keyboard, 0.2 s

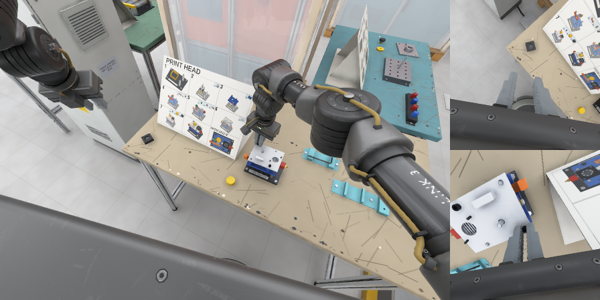R 130 614 465, 0 100 0, -78 0 62, 8. L -353 382 418, -6 92 38, 99 0 15, 27. Base. Head 14 55. Camera 1576, 0 82 57, 100 0 0

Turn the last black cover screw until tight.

R> z10
